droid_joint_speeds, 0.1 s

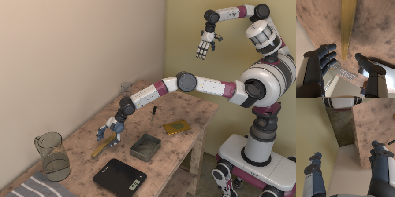R joints 151 7 65 81 -38 -87 -30, 496 8 304, 0 0 -100, 0 100 0, 126, tips 0 -75 145, 23 74 147, 0 74 147, -23 74 147. L joints 126 37 -41 46 25 -35 -45, 564 829 69, 26 46 -85, -91 -16 -37, 48, tips 0 34 145, 23 -32 147, 0 -32 147, -23 -32 147. Torso joints 169. Camera -362 1520 1144, 55 -60 -58, -74 -67 0

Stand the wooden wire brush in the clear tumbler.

[0.00, 0.01, 0.00, 0.01, 0.00, 0.00, 0.00, 0.00, 0.000, 0.000, 0.000, 0.000, 0.000, 0.000, 0.000, 0.000, 0.000, 0.000, 0.000, 0.000, -0.73, 0.29, 0.27, -0.96, 0.07, -0.31, 0.21, 0.70, 0.000, -0.031, 0.001, 0.000, 0.032, -0.004, 0.000, 0.032, -0.004, 0.000, 0.032, -0.004, 0.000]
